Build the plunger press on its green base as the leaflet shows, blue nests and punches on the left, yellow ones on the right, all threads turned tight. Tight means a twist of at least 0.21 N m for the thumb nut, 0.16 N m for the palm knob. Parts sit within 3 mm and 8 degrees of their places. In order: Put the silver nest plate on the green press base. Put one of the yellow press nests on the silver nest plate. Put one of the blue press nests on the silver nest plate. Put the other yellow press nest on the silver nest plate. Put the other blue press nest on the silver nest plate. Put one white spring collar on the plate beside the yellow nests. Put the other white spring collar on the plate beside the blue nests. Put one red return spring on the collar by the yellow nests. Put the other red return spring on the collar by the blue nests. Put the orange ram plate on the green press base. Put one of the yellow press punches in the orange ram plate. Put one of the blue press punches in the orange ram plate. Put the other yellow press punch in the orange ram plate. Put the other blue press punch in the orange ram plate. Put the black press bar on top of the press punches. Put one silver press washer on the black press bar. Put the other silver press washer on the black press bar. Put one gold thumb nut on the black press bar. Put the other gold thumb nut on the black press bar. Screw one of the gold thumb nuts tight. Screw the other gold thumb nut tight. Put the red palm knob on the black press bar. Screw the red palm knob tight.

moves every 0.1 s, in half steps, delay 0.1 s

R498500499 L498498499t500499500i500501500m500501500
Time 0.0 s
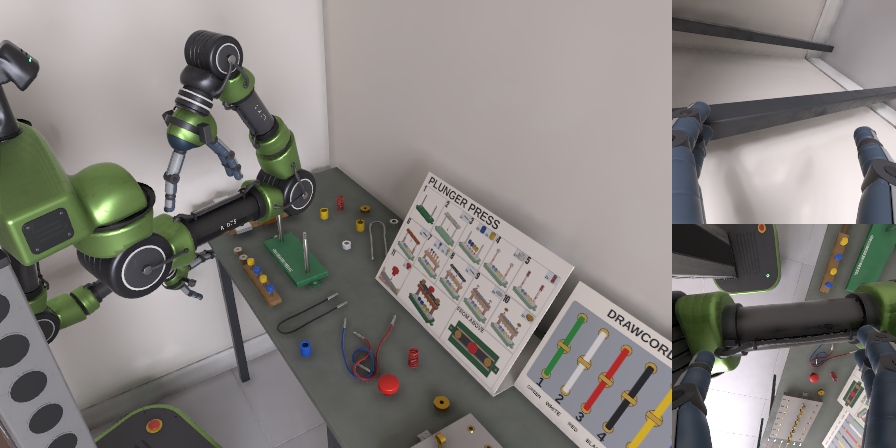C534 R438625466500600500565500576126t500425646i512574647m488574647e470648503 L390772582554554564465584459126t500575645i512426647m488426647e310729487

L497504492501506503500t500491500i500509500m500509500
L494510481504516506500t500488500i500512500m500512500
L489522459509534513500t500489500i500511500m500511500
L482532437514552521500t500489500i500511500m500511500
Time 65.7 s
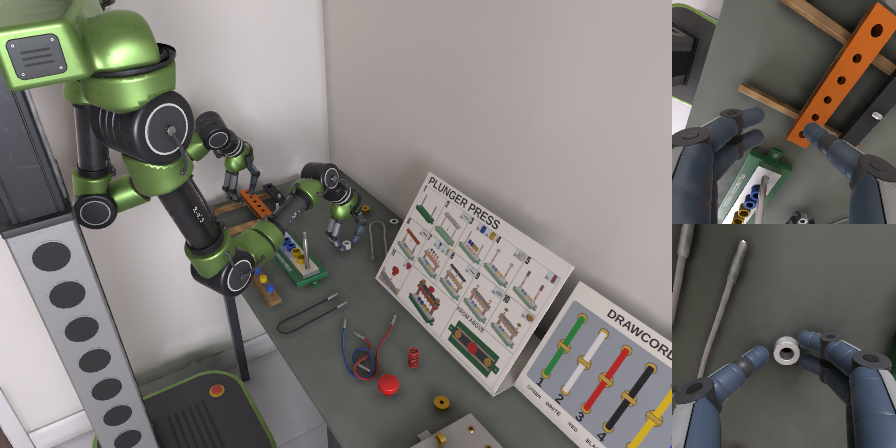C534 R503719549500600500416500446027t500477645i512521647m488521647e438676470 L431697579500600500559500581035t500527645i512474647m488474647e346676537

Rt500504500i500497500m500497500
Rt500506498i500495498m500495498
Rt500514495i500489496m500488496
Rt500518492i500485494m500485494
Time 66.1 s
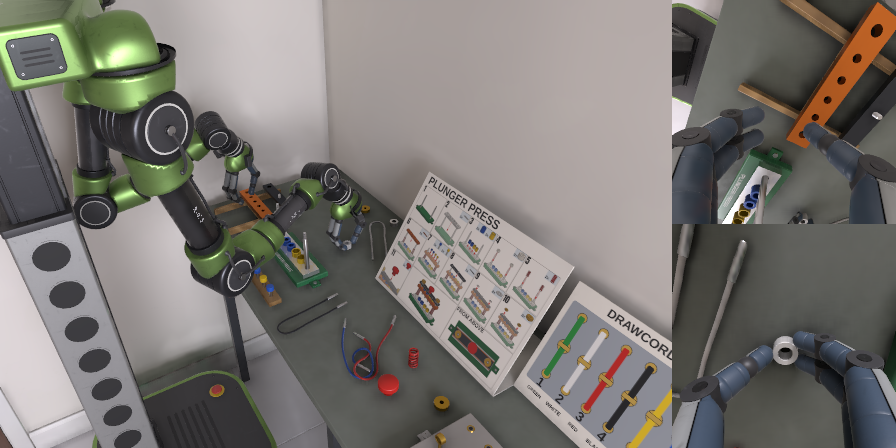C534 R503719549500600500416500446018t500482645i512516647m488516646e438676470 L431697579500600500559500581035t500527645i512474647m488474647e346676537

Rt500515494i500487495m500488496
hold
Rt500512495i500488496m500490496
Rt500511496i500489496m500490496
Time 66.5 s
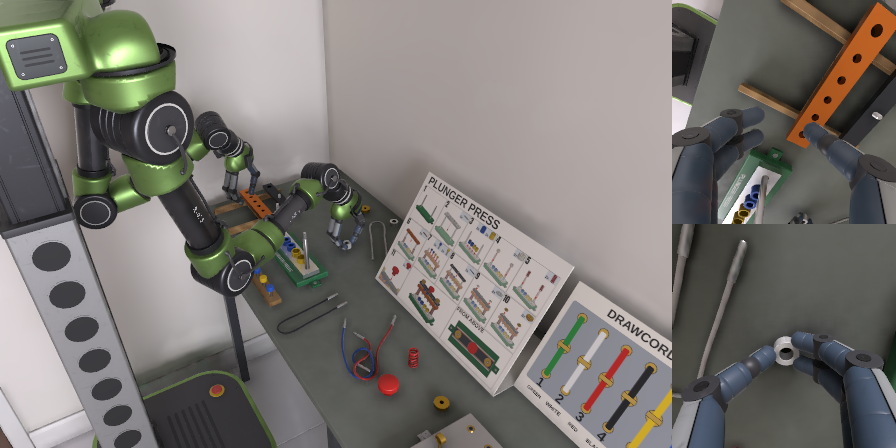C534 R503719549500600500416500446014t500484644i512515646m488515646e438676470 L431697579500600500559500581035t500527645i512474647m488474647e346676537

R498486498
R498464498t500510496m500491497
R498434498i500490496
R498406498m500492497
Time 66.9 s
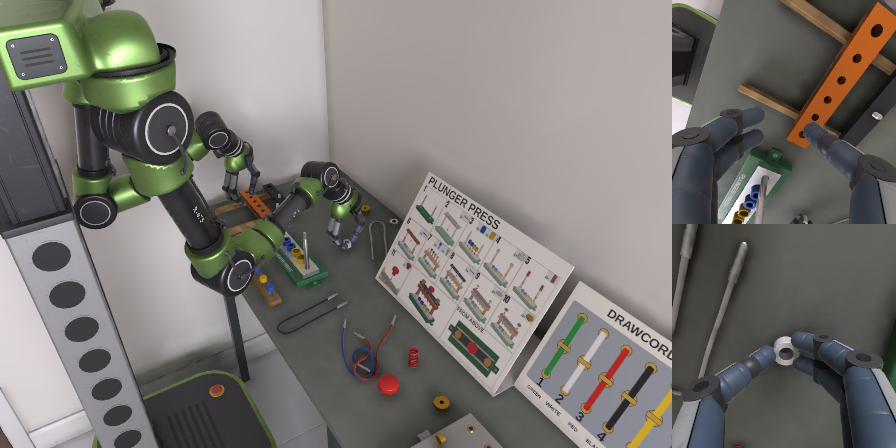C534 R503717549500600500416500446014t500484644i512515646m488514646e438676470 L431697579500600500559500581035t500527645i512474647m488474647e346676537

R493388491
R482380482t500509497i500490497
R464390463500502502500
R446404443
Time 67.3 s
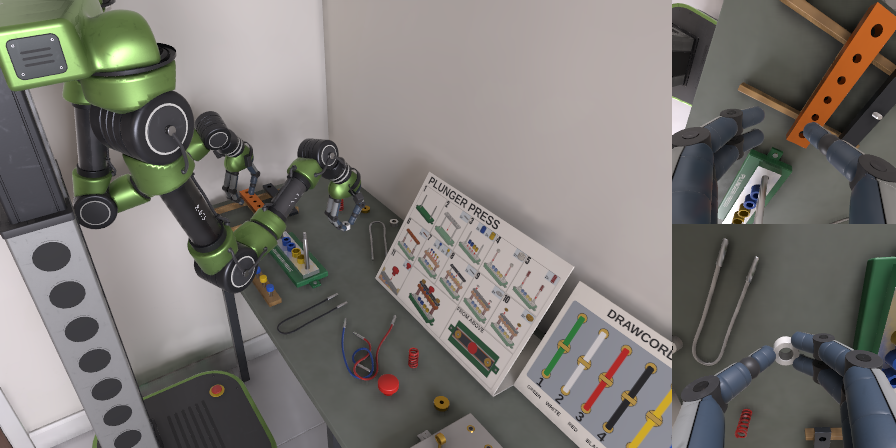C534 R502701548501600500416501446014t500484644i512515646m488514646e440675472 L431697579500600500559500581035t500527645i512474647m488474647e346676537

R430426427500504502500
R420442416
R416454411498504500500t500509497i500492497m500493498
R416462411
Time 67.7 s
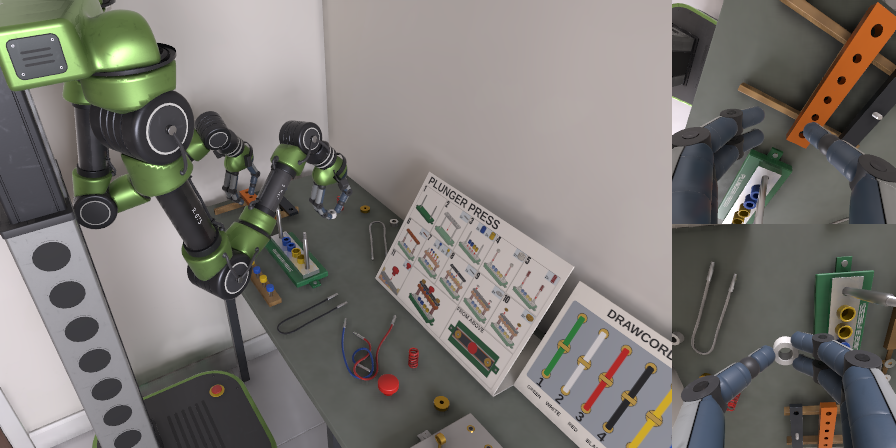C534 R492686537500600501415501447014t500483644i512515646m488514646e436677467 L431697579500600500559500581035t500527645i512474647m488474647e346676537

R425468420498504500500t500508497m500494498
R439476436i500493497
R459482455500502502500
R477492475t500507498
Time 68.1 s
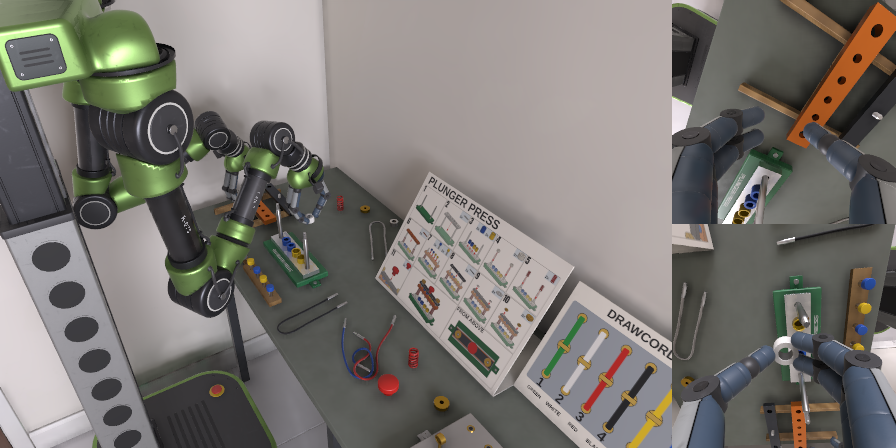C534 R479680524501600501414501449014t500483644i512515646m488515646e428679457 L431697578500600500559500581035t500527645i512474647m488474647e346676537

hold
hold
hold
hold
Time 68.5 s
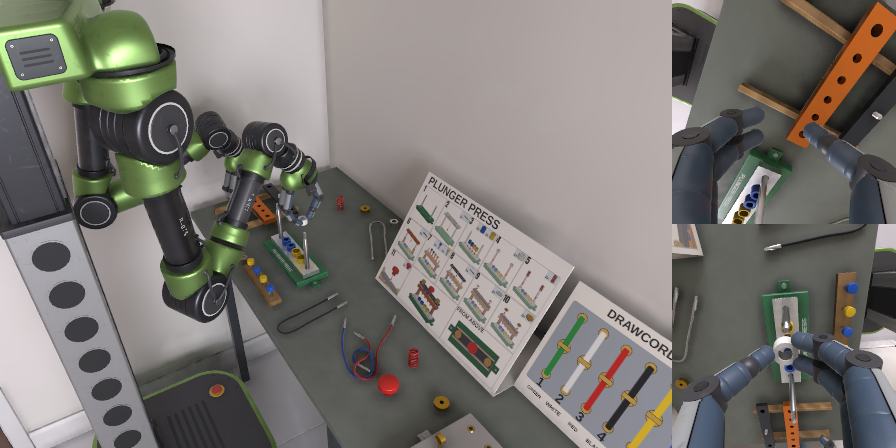C534 R477679521500600501414501449015t500483645i512515646m488514646e427679455 L431697578500600500559500581035t500527645i512474647m488474647e346676537

hold
R496498500
R496500500
hold
hold
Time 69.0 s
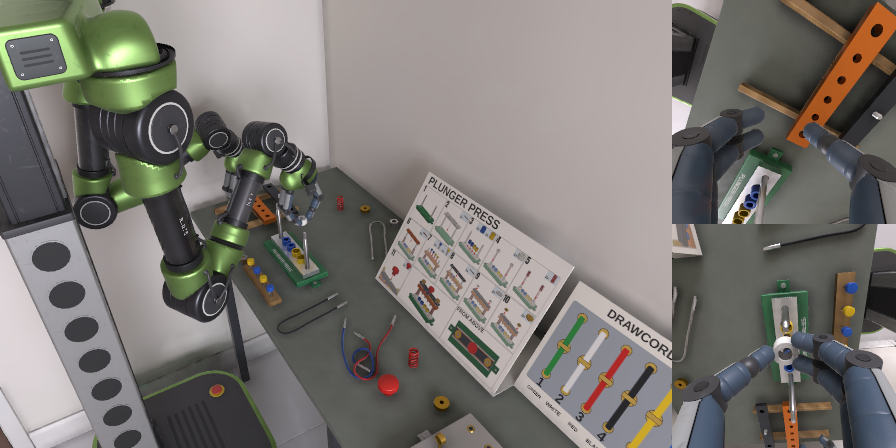C534 R476680521500600500414500449014t500483645i512515646m488514646e427679455 L431697578500600500559500581035t500527645i512474647m488474647e346676537

hold
R501512490
R506526483502500502500
R506538483
R504540486
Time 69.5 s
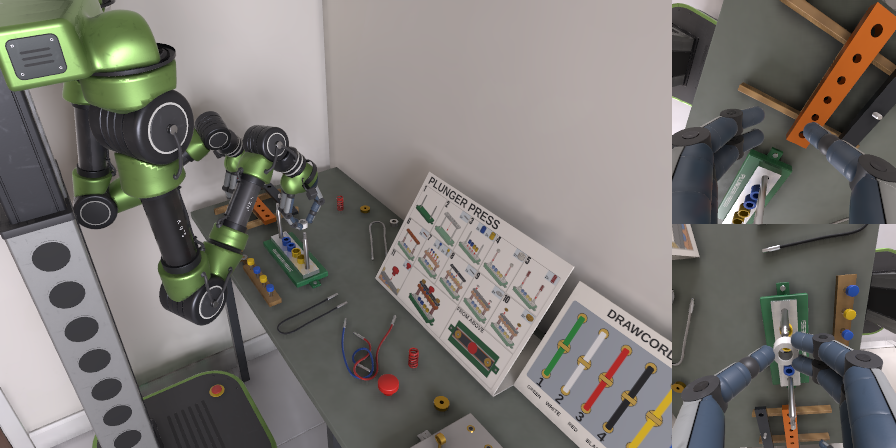C534 R477682520500600501414500449014t500483645i512515646m488514646e426679453 L431697579500600500559500581035t500527645i512474647m488474647e346676537

R501542492
R498540498500500500500t500505499i500496499m500498500
R498546500t500505498
R498552500
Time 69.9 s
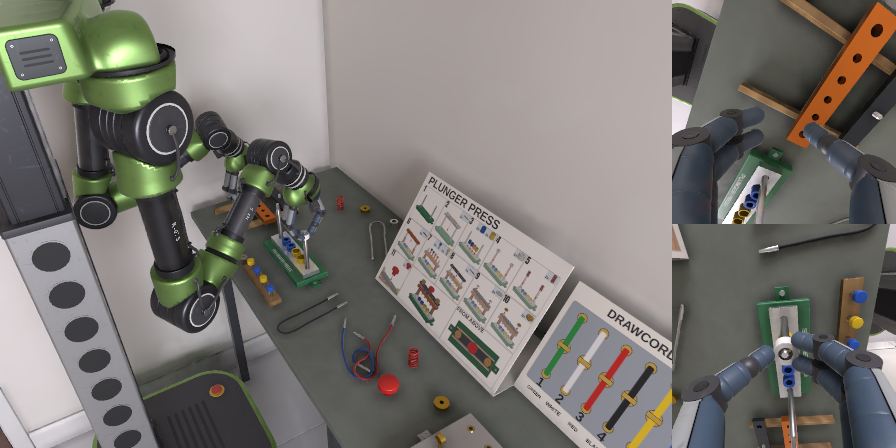C534 R477689519499600501414499449015t500483645i512515646m488514646e423679449 L431697578500600500559500581035t500527645i512474647m488474647e346676537

R498566498t500504498m500498499
R498578498
R498582498t500504499
R498578498t500505499m500496499
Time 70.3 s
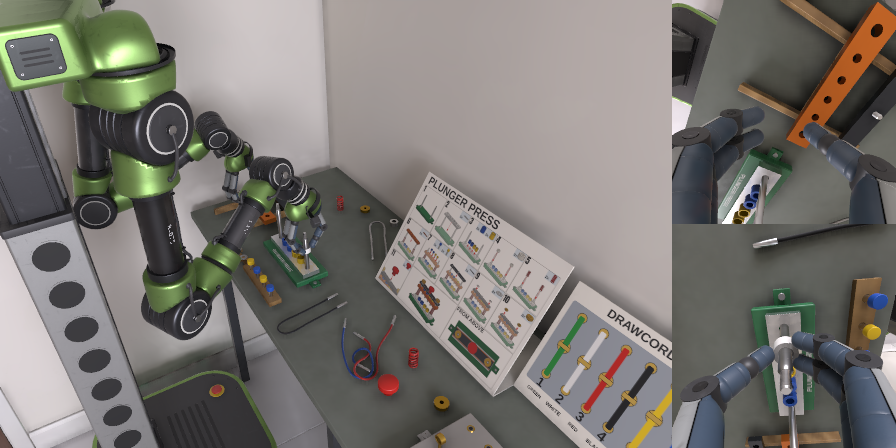C534 R477701519499600501414499449015t500483645i512515646m488515646e420679444 L431697578500600500559500581035t500527645i512474647m488474647e346676537

R498560498t500507498i500493498m500495498
R500540498
R500520500t500508497m500494498
Rm500495498
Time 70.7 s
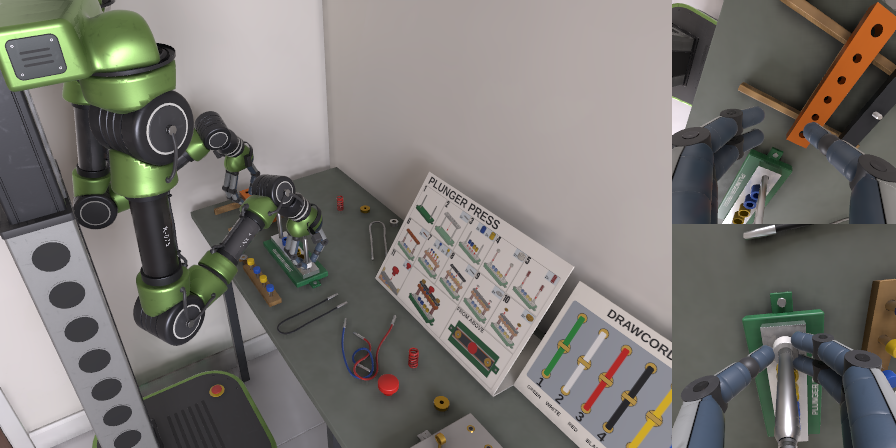C534 R478711519499600501414499449015t500483645i512515646m488515646e417678440 L431697578500600500559500581035t500527645i512474647m488474647e346676537

R498502500
Rt500507498
hold
hold
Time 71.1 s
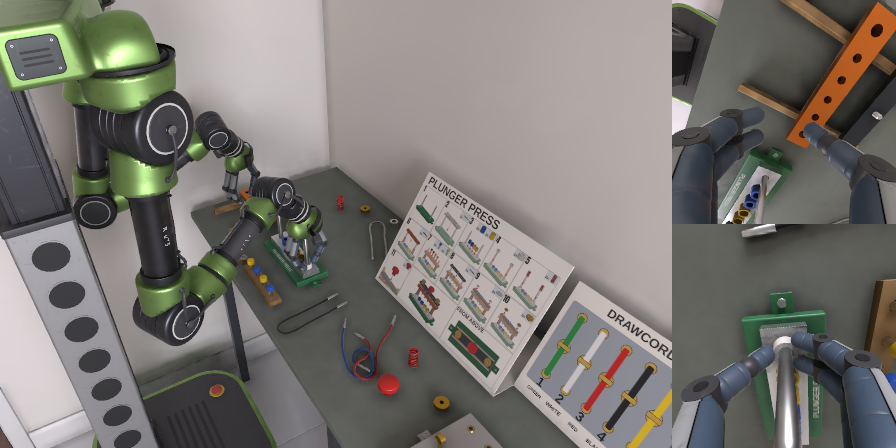C534 R478711519499600501414500449015t500483645i512515646m488515646e417678440 L431697578500600500559500581035t500527645i512474647m488474647e346676537

Rt500504499i500497499m500497499 L520492498500498500500
Rt500500499i500500501m500500501 L547488496500494500500
Rt500499500i500502500m500502500 L581494494500490498500
R500494498t500498500i500503500m500503500 L605504495500486496500
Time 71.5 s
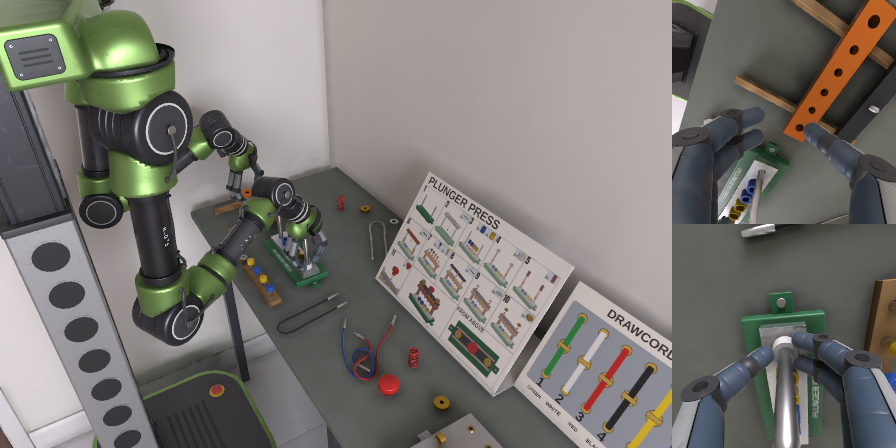C534 R477711519499600501414500449017t500482645i512516647m488516647e417678440 L436696578500600500558500582035t500527645i512474647m488474647e350677539

R500474498t500497500i500504499m500504499 L622512493500486496500
R498448498t500494500i500507500m500507500 L628516491500484496500
R498414500i500506500 L630518492502484496500
R498388500 L630520492503484494500
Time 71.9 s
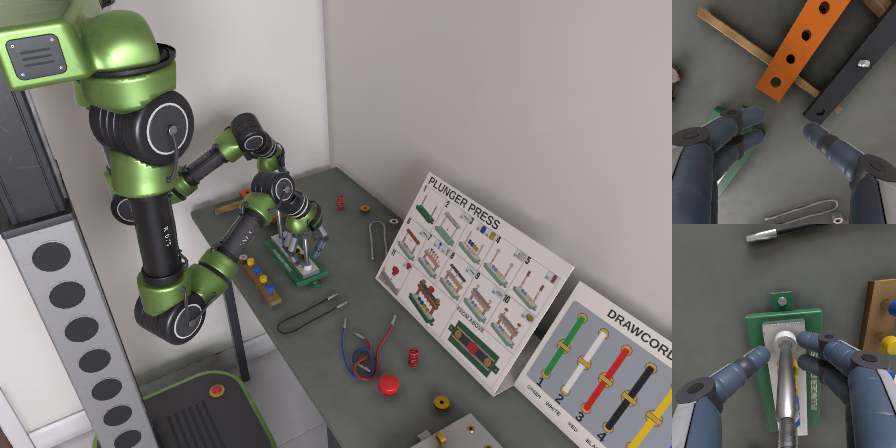C534 R478706518499600501414500449026t500478645i512521647m488521646e418678441 L456699577502600501550498586035t500527645i512474647m488474647e367679545

R500370498 L628520491503484494500
R503366492500502500500 L628520491501484494500
R517376474498510500500m500501500 L628518491501484494500
R536398450498518502500 L630518492501484494500
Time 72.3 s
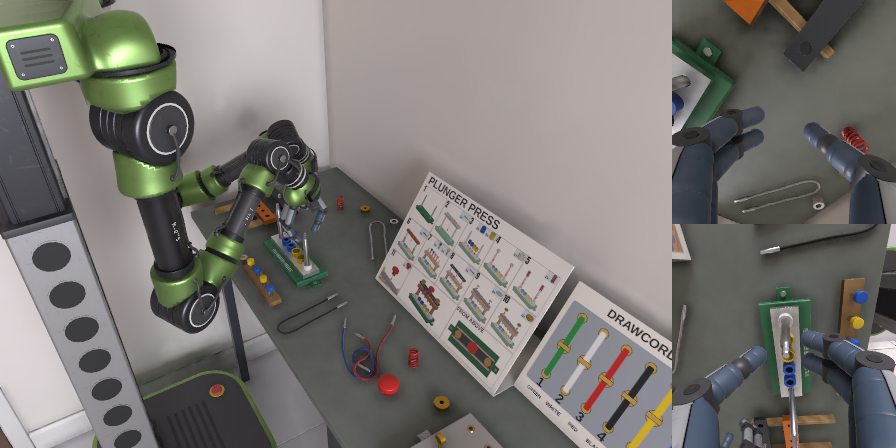C534 R478685518499600502414500450031t500475645i512524647m488523646e423679448 L478702576504600502542497591035t500527645i512474647m488474647e386677548

R558442424498526502500 L628518491501484494500
R570486408498532500500 L628518491503484494500
R577520398498534500500 L628518491503484494500
R579538395498536500500 L628518491503486494500
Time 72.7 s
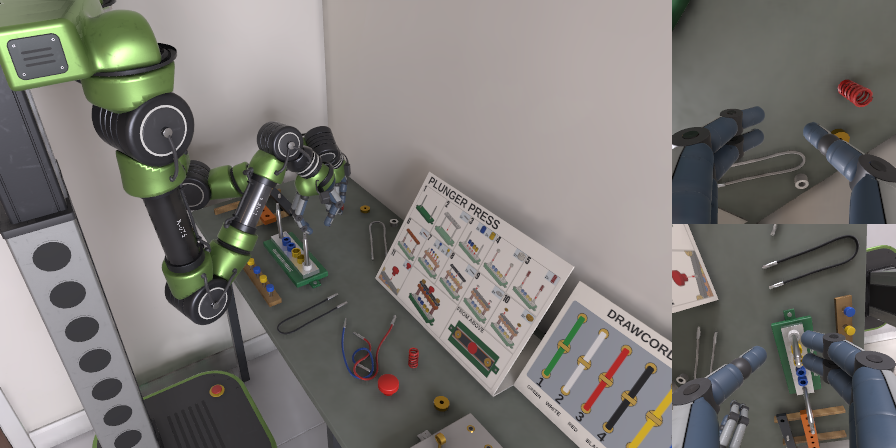C534 R488676506499600501407500463032t500475645i512524647m488524646e428679454 L500706575506600503533495594035t500527645i512474647m488474647e405672549

R579544397498536500500 L628518491501486494500
R579548397498536498500 L624518493501486494500
R579548397498536498500 L610516493500486496500
R579548397498536498500 L589512495500488496500
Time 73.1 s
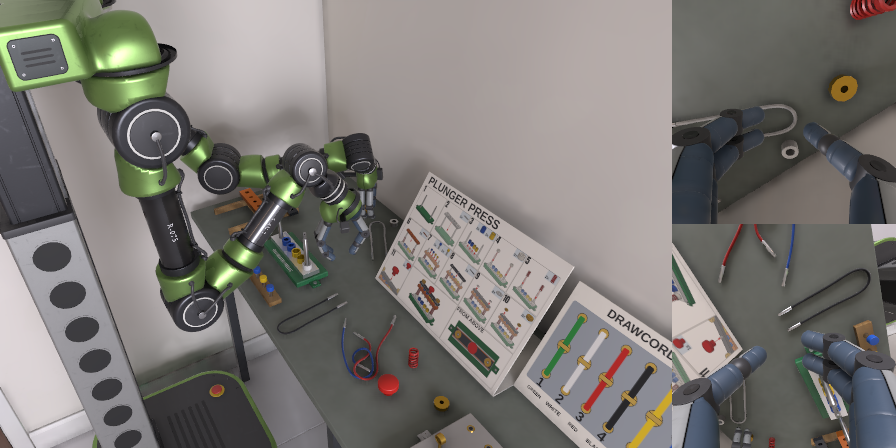C534 R501683489499600501401499483032t500475645i512524647m488524646e425679451 L522709574508600505525494597035t500527645i512474647m488474647e425660549

R579548397498536498500 L565508496500492496500
R579548397498536498500 L545506497500494496500
R579548397498536498500 L524502499
R579546399498536498500 L510500501
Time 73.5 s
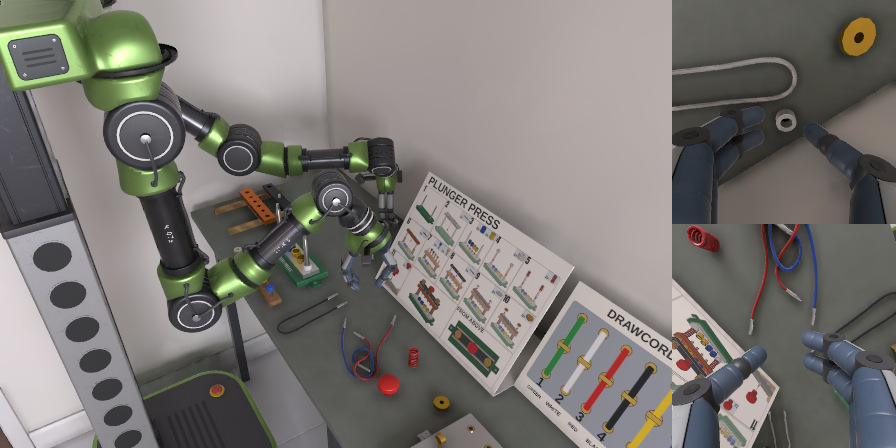C534 R515692471499600501400499504032t500475645i512524647m488524646e426679450 L534711573509599505520493598035t500527645i512474647m488474647e439647549

R579546399496536498500
R577544400496536498500
R569542410496532498500
R559536425498528498500
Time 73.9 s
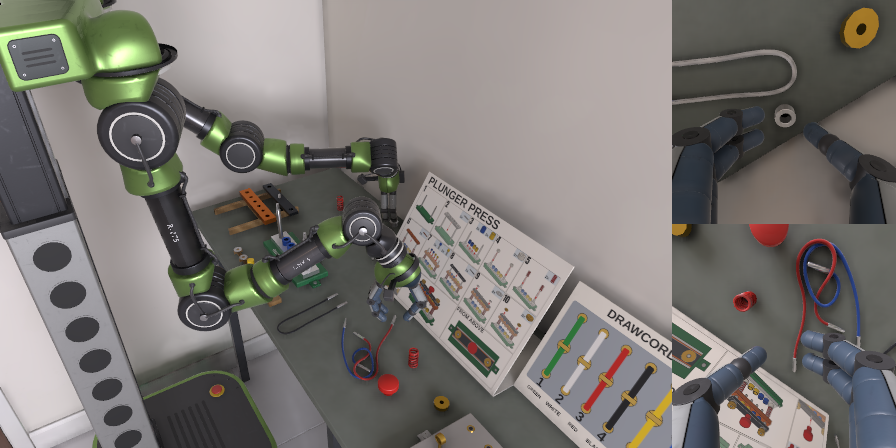C534 R528699455499600501403499524032t500475645i512524647m488524646e432679451 L535711573509599505519493598035t500527645i512474647m488474647e440645549

R543526443498520498500
R531518459498514498500
R517510476498508498500
hold
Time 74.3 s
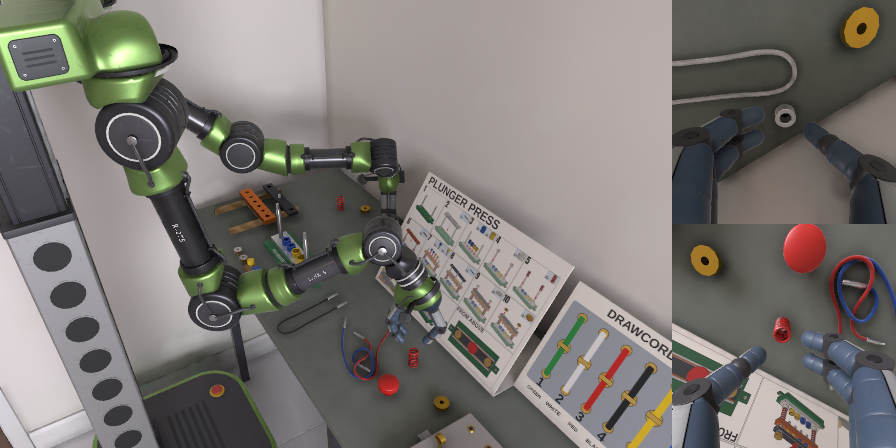C534 R536704445499600500407499536032t500475645i512524647m488524646e438678450 L535711573509599505519493598035t500527645i512474647m488474647e440646549

hold
hold
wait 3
R496496503
hold
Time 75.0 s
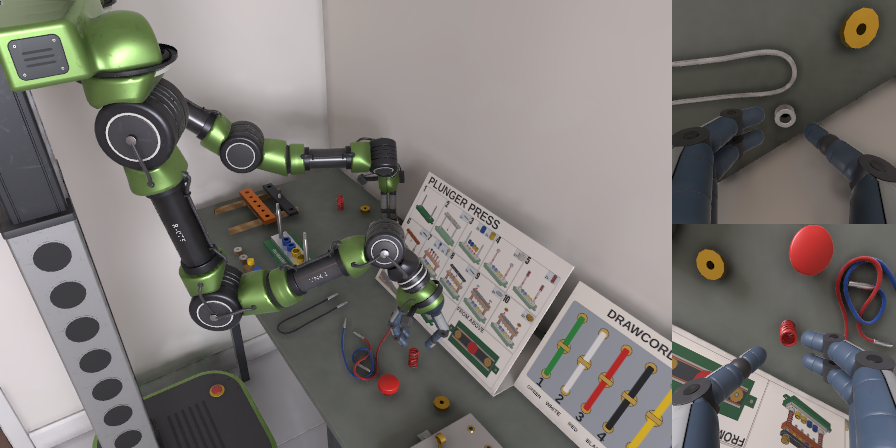C534 R537705444500600500407500536032t500475645i512524647m488524646e439678450 L535711573509599505519493598035t500527645i512474647m488474647e440646549

hold
hold
hold
L502512504t500498500i500502500m500502500
L507526507t500492498i500507498m500506498
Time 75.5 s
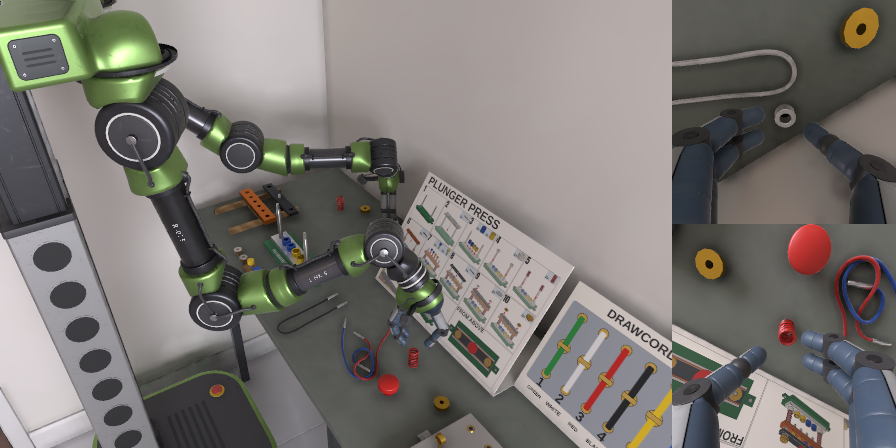C534 R537704444500600500407500536032t500475645i512524647m488524646e439678450 L535712573509599505519493598035t500527645i512474647m488474647e440646549

L509532507t500497499i500503499m500503499
L507530507t500491497i500508498m500507498
L502524504500500498500t500503501i500498501m500498501
L498522502
